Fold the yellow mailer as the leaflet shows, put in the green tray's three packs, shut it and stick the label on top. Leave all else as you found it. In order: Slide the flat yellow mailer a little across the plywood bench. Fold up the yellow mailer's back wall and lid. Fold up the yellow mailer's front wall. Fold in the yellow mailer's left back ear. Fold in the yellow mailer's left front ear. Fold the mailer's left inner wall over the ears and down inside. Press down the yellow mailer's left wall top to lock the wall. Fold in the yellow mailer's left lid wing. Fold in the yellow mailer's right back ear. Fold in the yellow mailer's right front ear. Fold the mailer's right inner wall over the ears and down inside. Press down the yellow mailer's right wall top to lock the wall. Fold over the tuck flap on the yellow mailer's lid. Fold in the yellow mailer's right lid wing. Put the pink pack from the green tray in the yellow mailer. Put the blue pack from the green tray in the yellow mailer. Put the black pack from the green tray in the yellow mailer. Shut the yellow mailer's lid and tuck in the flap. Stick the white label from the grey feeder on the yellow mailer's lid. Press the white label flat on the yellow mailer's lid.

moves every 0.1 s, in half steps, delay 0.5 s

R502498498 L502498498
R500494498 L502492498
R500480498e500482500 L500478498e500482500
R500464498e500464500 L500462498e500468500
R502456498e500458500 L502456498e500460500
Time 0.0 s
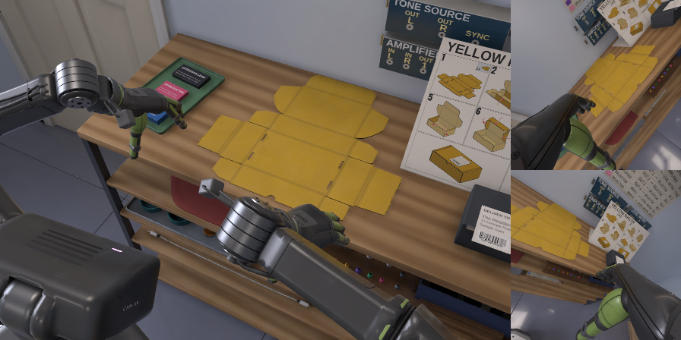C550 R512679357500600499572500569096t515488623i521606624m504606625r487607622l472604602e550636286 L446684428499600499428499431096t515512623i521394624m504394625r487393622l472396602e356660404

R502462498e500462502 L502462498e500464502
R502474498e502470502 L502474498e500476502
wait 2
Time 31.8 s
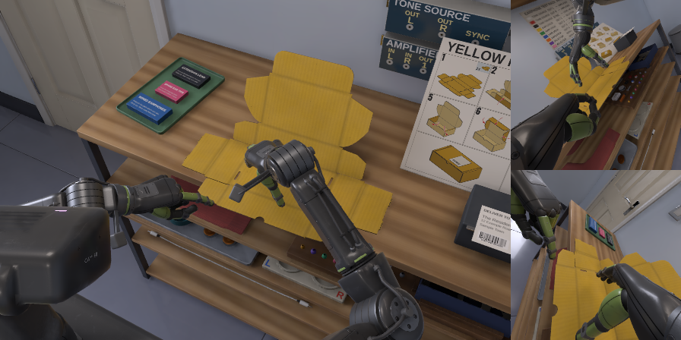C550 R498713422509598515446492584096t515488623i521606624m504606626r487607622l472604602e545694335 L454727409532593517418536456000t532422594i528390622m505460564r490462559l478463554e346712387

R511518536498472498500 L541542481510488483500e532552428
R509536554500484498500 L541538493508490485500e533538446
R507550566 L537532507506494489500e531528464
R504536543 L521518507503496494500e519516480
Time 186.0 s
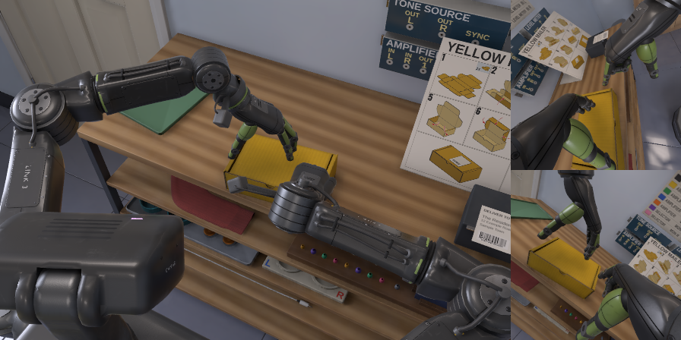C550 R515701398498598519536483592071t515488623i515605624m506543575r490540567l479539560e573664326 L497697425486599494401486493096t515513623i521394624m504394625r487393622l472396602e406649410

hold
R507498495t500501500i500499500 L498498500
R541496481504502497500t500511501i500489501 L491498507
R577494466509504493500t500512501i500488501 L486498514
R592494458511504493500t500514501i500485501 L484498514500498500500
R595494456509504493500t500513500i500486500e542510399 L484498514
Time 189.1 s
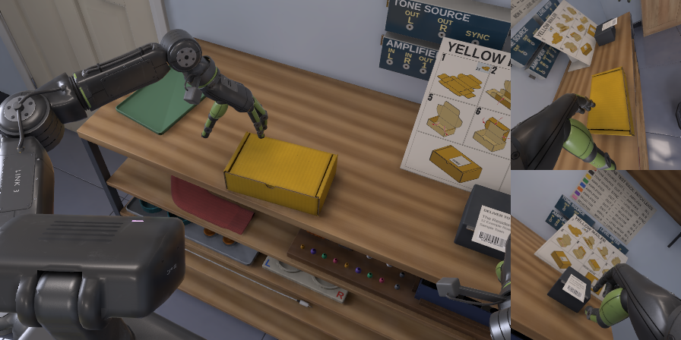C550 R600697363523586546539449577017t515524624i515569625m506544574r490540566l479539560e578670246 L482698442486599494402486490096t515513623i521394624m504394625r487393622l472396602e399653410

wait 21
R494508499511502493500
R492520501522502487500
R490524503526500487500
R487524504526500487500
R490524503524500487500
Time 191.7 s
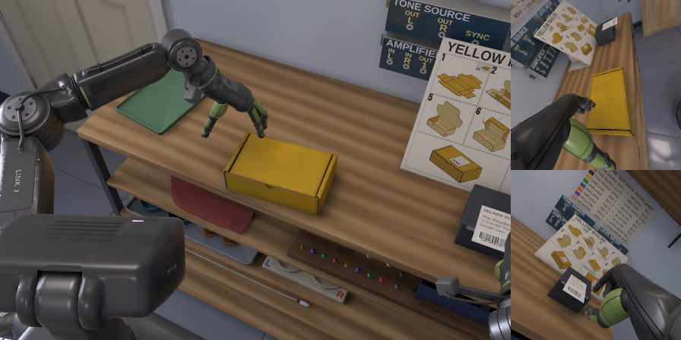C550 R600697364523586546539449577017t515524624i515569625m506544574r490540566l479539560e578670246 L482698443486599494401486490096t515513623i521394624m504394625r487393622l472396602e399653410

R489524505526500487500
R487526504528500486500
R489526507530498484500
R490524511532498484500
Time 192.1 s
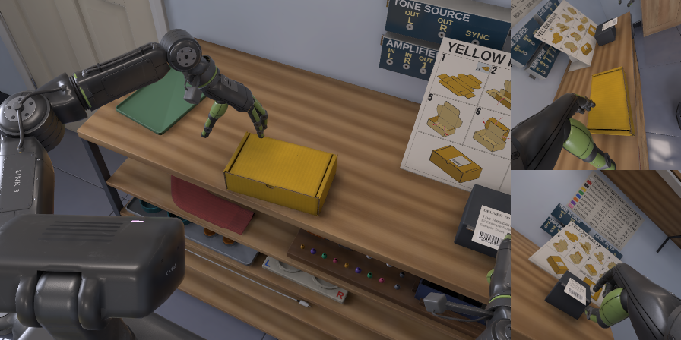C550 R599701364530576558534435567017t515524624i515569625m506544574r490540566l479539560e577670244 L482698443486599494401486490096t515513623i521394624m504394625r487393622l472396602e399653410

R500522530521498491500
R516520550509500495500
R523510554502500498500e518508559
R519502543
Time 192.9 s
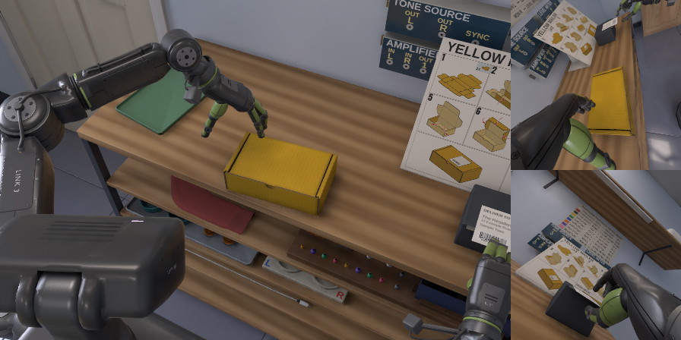C550 R600712374540547579521412542017t515524624i515569625m506544574r490540566l479539560e582675257 L482698443486599494402486490096t515513623i521394624m504394625r487393622l472396602e399653410

Rt500505500i500496500
Rt500505500i500496500
Rt500505500i500495500
Rt500504500i500495500
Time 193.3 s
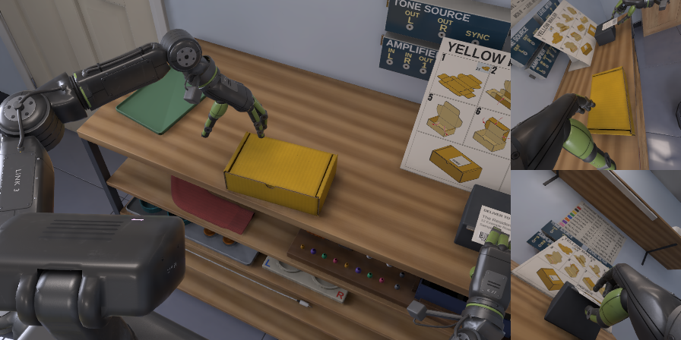C550 R602712379540547579521412542017t515524624i515569625m506544574r490540566l479539560e584676263 L482698443486599494401486490096t515513623i521394624m504394625r487393622l472396602e398653410

Rt500504500i500495500
Rt500504500i500495500
Rt500504500i501495500
Rt500504500i501495500
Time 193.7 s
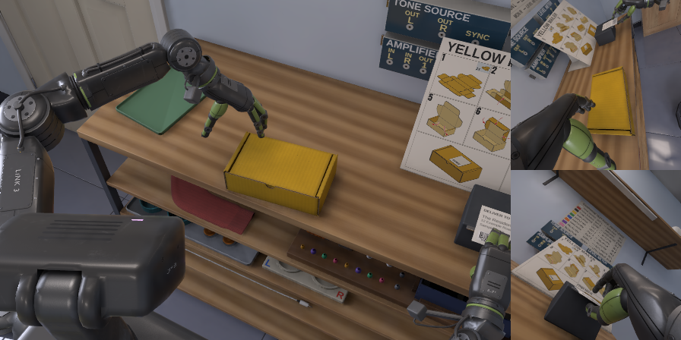C550 R602712379540547579521412542010t515530624i515565625m506544574r490540566l479539560e584676263 L482698443486599494401486490096t515513623i521394624m504394625r487393622l472396602e398653410

Rt500505500i501495500
Rt499505500i500495500
Rt499505500i500495500
Rt500504500
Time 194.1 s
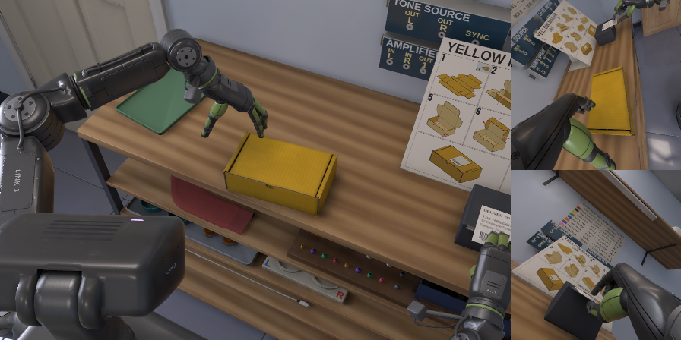C550 R602712379540547579521412542003t515534624i516559626m506544574r490540566l479539560e584676263 L482698443486599494401486490096t515513623i521394624m504394625r487393622l472396602e398653410

Rt501504498i501495498r500500499l500500499
Rt501509496i501492496m500500497r500500497l500500497
Rt502512495i502490496
Rm500500497r500500497
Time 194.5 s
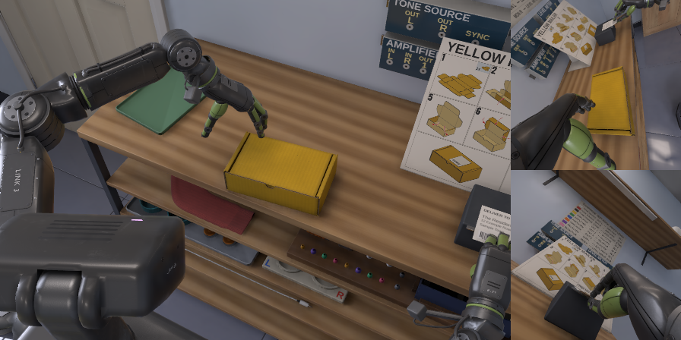C550 R602712379540547579521412542000t515539625i516554626m506544574r490540566l479539560e584676263 L482698443486599494401486490096t515513623i521394624m504394625r487393622l472396602e398653410

Ri501492496m500500497r500500497l501501498
Ri501493496m501500497l501501498
Ri501493497m501500497r500500497l501501498
Rt501512496m500500497r500500497l500500498
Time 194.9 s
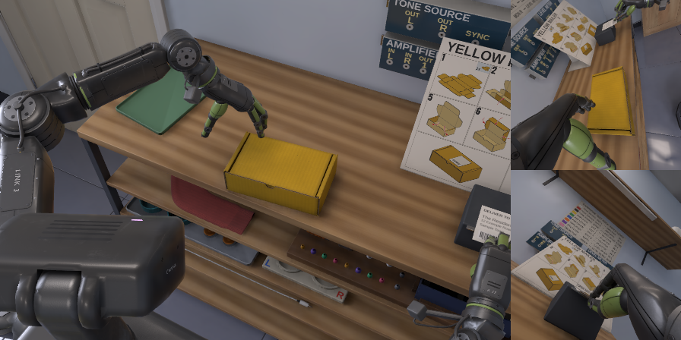C550 R602712379540547579521412542000t515539624i517551625m506544573r490540564l479539558e584676263 L482698443486599494401486490096t515513623i521394624m504394625r487393622l472396602e398653410

Rt501510497i502490496m500500497l500500498
R498496498i502489496m500500497r500501497l500500498
R493484489
R485468476m500501497l500501498
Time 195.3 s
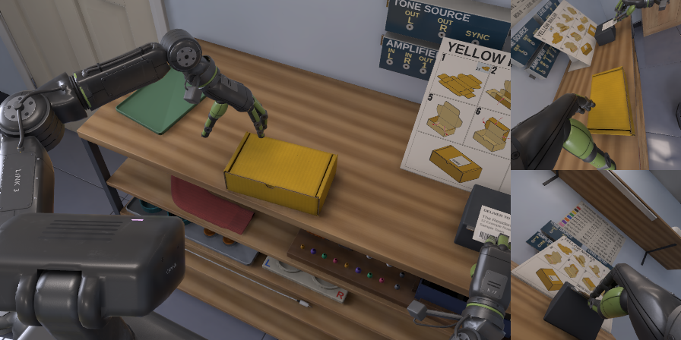C550 R602712379540547579521412542000t515541624i516552625m507544568r490540561l479540555e584676263 L482698443486599494401486490096t515513623i521394624m504394625r487393622l472396602e398653410

R472452464
R464442465r499501499
R451436475
R437434488
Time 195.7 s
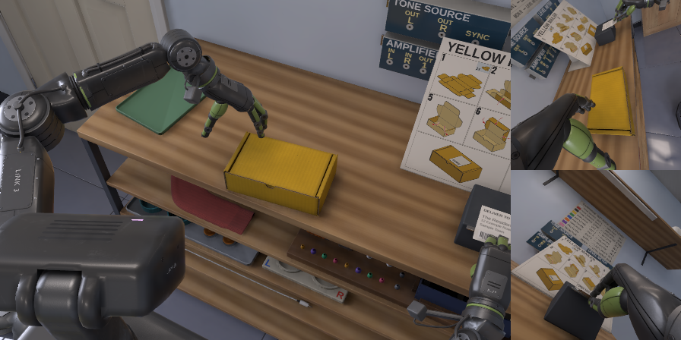C550 R602711378540547579521412542000t515542624i517552626m507544565r490541557l479540552e584675262 L482698443486599494402486490096t515513623i521394624m504394625r487393622l472396602e398653410

R426454510r500502499
R421478536500498500500
R416490553
R416496557500498500500e525504600
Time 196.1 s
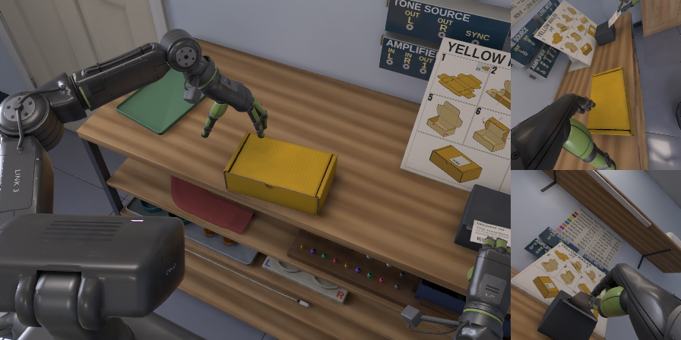C550 R594699371540547579521412542000t515542624i517552625m507545563r490542556l478541551e581673252 L482697442487599494401486490096t515513623i521394624m504394625r487393622l472396602e398653410

R418498556
R418496556500498498500
R416498555500496500500
R418498556e491512614
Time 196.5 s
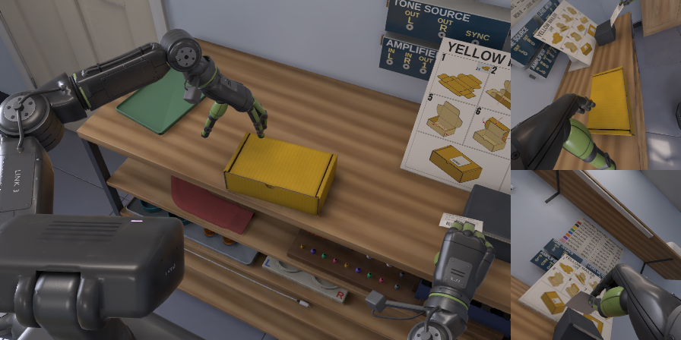C550 R577693378539547579521412542000t515542624i517552625m507545563r490543556l478541551e584674262 L482698443486599494402486490096t515513623i521394624m504394625r487393622l472396602e399653410

R418498556500498500500e481510616
R418496558e473510613
R418498556500498500500e466510606
R418498554500496498500e459512597
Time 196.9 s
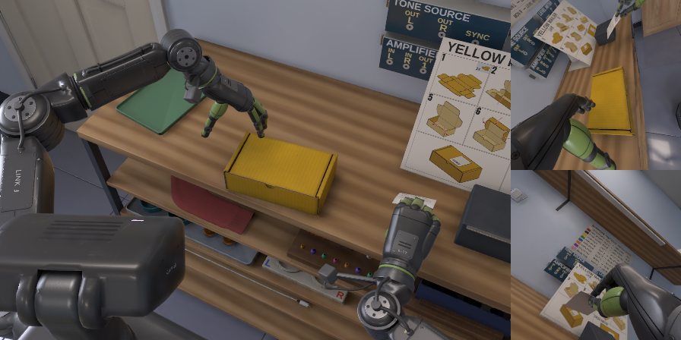C550 R559693391537547580520412543000t515542624i517552625m507545563r490543556l478541551e586676286 L482698443486599494401486490096t515513623i521394624m504394625r487393622l472396602e398653410

R418498556e451512594
R418498556502498500500e446512590
R418498556e441514583
R420496554500498500500e438510574
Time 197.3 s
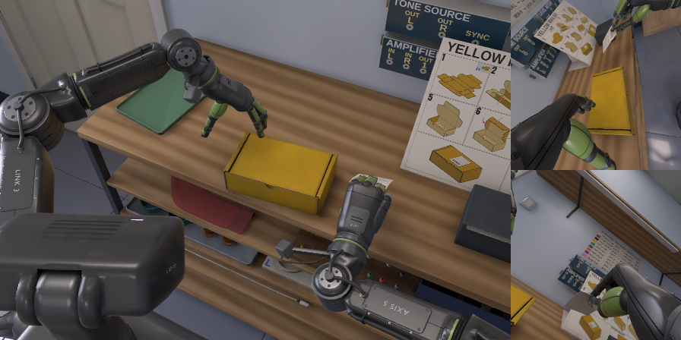C550 R543693403537547580520412543000t515542624i517552625m507545563r490543556l478541551e583677305 L482698443486599494401486490096t515513623i521394624m504394625r487393622l472396602e398653410

R420496554500496500500e435506568
R422498552e433504562
R447498533500498500500
R481496510
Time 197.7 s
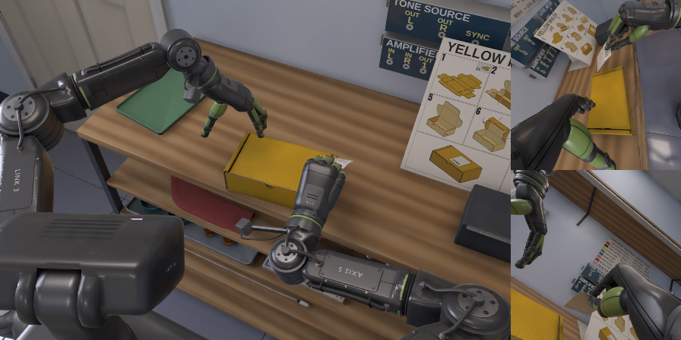C550 R523693417535547581518412543000t515542624i517552625m507545563r490543556l478541551e568681331 L482698443487599494401486490096t515513623i521394624m504394625r487393622l472396602e398653410

R500496498
hold
hold
hold
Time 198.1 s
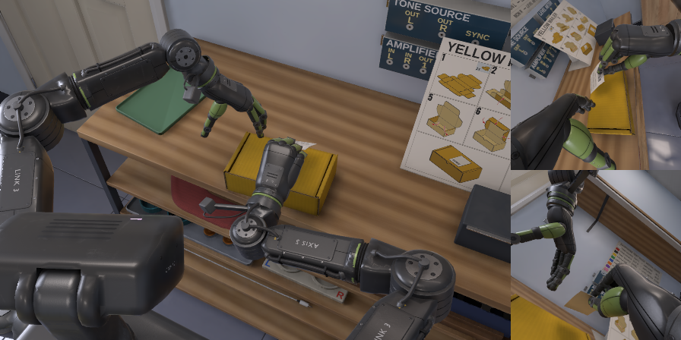C550 R508693428534547582518412544000t515542624i517552625m507545563r490543556l478541551e557682342 L482698443487599494401486490096t515513623i521394624m504394625r487393622l472396602e398653410

hold
R504500497
hold
hold
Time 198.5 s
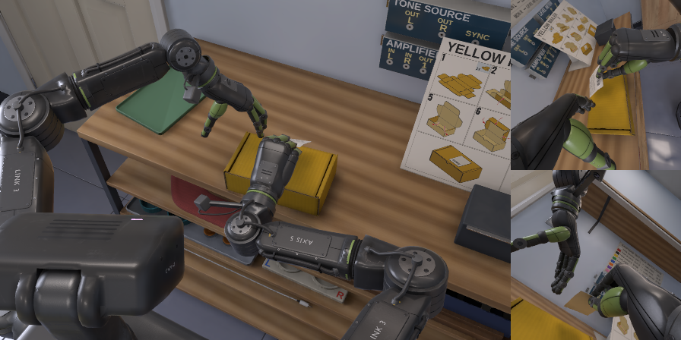C550 R507693428534547582518412544000t515542624i517552625m507545563r490543556l478541551e555682344 L482698443487599494401486490096t515513623i521394624m504394625r487393622l472396602e398653410

hold
hold
hold
hold
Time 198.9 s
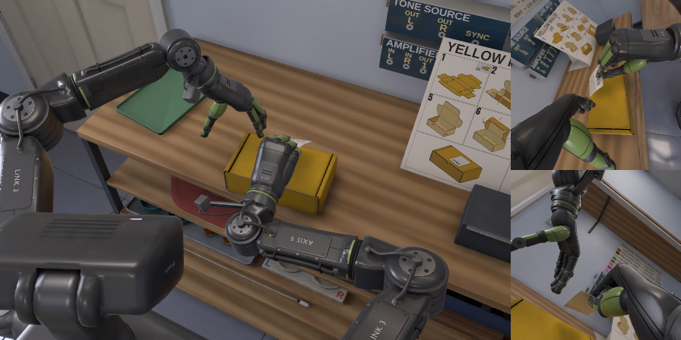C550 R507693428534547582517412544000t515542624i517552625m507545563r490543556l478541551e555682344 L482698443487599494401486490096t515513623i521394624m504394625r487393622l472396602e398653410

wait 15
Rt503509497
hold
hold
hold
hold
hold
hold
hold
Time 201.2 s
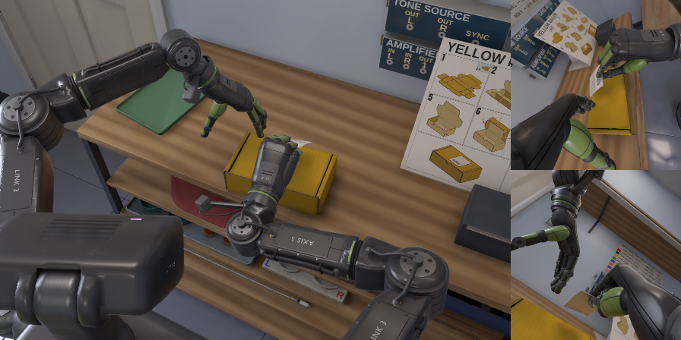C550 R507693428533547582517412544000t516542624i517552625m507545563r490543556l478541551e555682344 L482698443487599494401486490096t515513623i521394624m504394625r487393622l472396602e398653410

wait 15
R501532496
R501564494
R501564492e492534497
R501544492 L507500495
R499522494 L535508480
L565518468
L571524467
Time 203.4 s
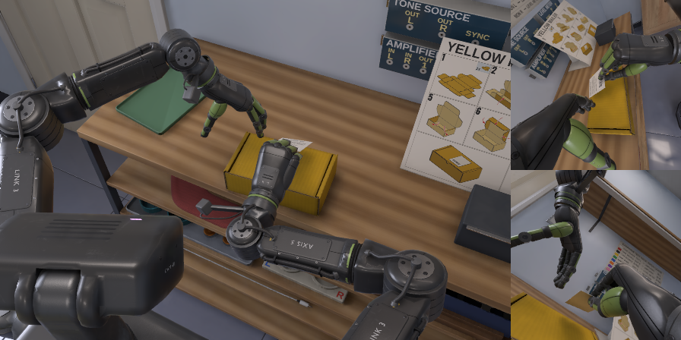C550 R507698428533547582517412544000t516541624i517552625m507545563r490543556l478541551e555684343 L482698443487599494401486490096t515513623i521394624m504394625r487393622l472396602e398653410

L558530473e542504504
L533534482
L509534493
L498536498
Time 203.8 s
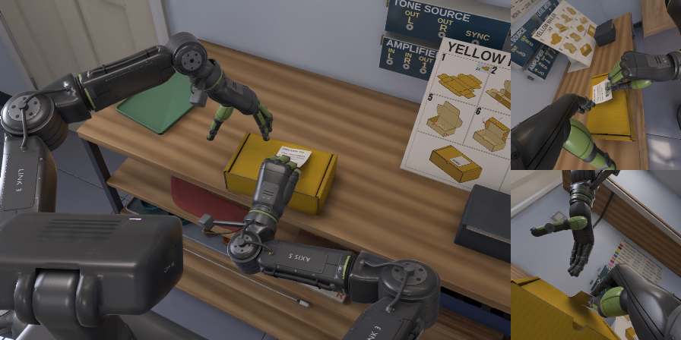C550 R507707427534547582517412544000t516541624i517552625m507545563r490543556l478541551e554689343 L487699440487599493401486490096t515513623i521394624m504394625r487393622l472396602e400653411

L498534498
L500520498
hold
Rt501509497 Li501501500m499498500
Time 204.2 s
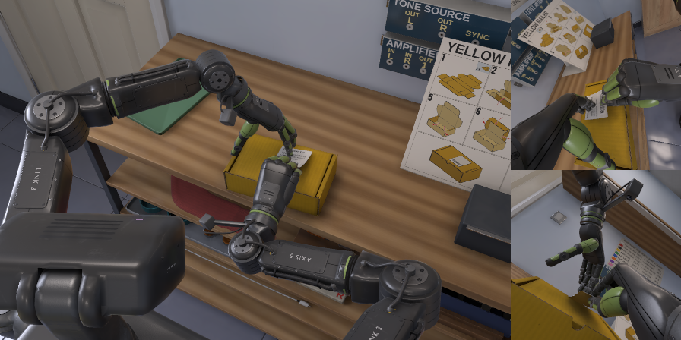C550 R507707427533547582518412544000t516541624i517552625m507545563r490543556l478541551e554689343 L497708436486599494402486490096t515513623i521394624m504394625r487393622l472396602e409655412

hold
hold
Li501501501m499497501
Li502502501m498496501
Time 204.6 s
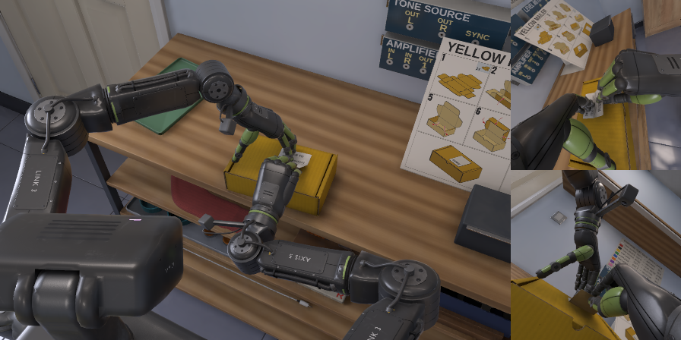C550 R507707427534547582517412544000t516541624i517552625m507545563r490543556l478541551e554689343 L497711436489599494401488490096t515513623i520394624m505395625r487393622l472396602e408657412

Li502501500
Li502502500m498495500
Li501503501
Li501504501m498494500
Li501506502
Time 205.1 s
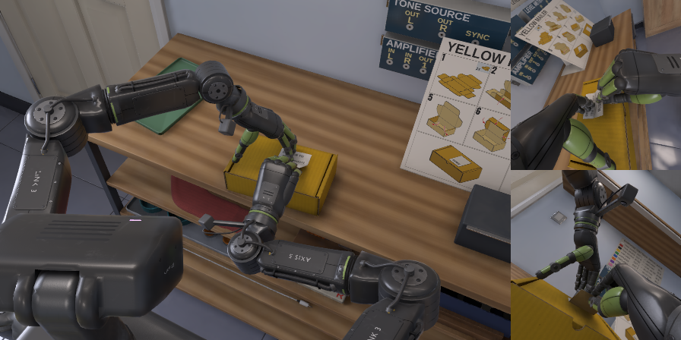C550 R507707427533547582518412544000t515541624i517552625m507545563r490543556l478541551e554689343 L497711436489599494401489490096t515513623i520394624m505396625r487393622l472396602e408658412

Li501508503
Li501508502m498494499
Li501509502m498493499
Li501509502
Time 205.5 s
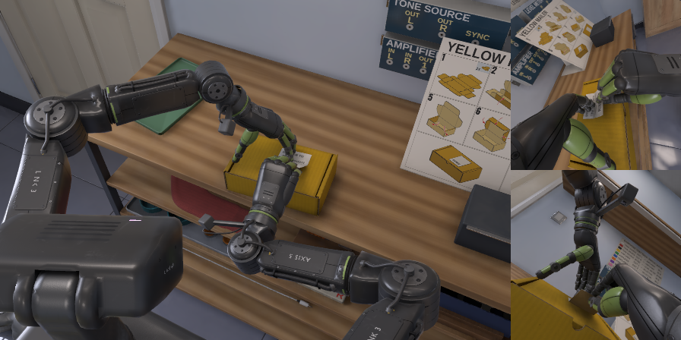C550 R507707427533547582517412544000t515541624i517552625m507545563r490543556l478541551e554689343 L497711436489599494401489490096t515513623i521395624m505396625r487393622l472396602e408658412

Li501510503
Li500511503
hold
Lm500496500
